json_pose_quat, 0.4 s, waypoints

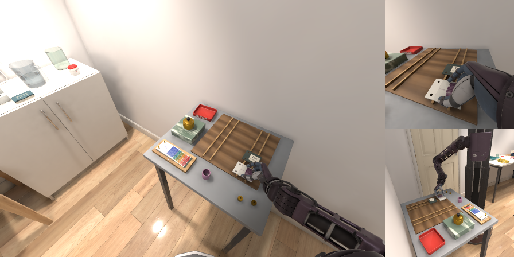R 408 -281 805, 51 50 -70, 70 -71 0, 26, tips 13 11 105, 13 64 105, 5 37 58, -8 33 51, -17 33 46. Base. Head -10 47. Camera 128 -17 1387, 68 -12 -73, -17 -99 0
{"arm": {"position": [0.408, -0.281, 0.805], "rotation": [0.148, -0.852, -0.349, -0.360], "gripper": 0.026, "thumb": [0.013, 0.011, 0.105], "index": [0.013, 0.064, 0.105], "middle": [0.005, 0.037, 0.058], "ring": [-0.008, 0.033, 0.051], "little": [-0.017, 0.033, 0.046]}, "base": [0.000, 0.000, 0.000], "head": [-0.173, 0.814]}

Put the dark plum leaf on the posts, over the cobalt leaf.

{"arm": {"position": [0.423, -0.254, 0.841], "rotation": [0.147, -0.852, -0.349, -0.361], "gripper": 0.011, "thumb": [0.013, 0.018, 0.104], "index": [0.013, 0.058, 0.104], "middle": [0.005, 0.037, 0.055], "ring": [-0.008, 0.033, 0.050], "little": [-0.018, 0.034, 0.044]}}
